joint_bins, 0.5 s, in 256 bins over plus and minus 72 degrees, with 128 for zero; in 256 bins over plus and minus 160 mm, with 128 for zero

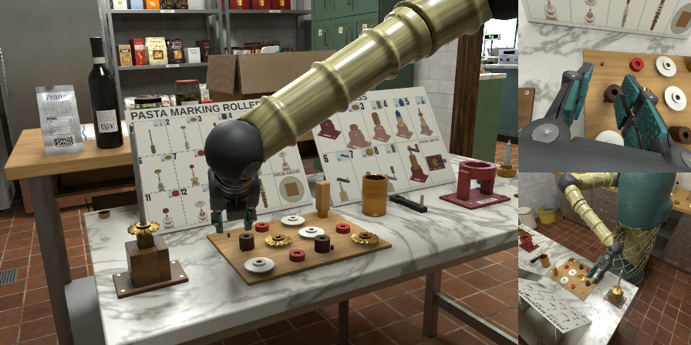R joints 97 -7 63 97 49 77 116, 704 295 78, 71 0 -71, 1 -100 1, 41. Torso joints 640. Camera -57 331 373, 96 -11 -27, -13 -99 -4

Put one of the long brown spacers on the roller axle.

127 131 126 125 128 126 128 92 128
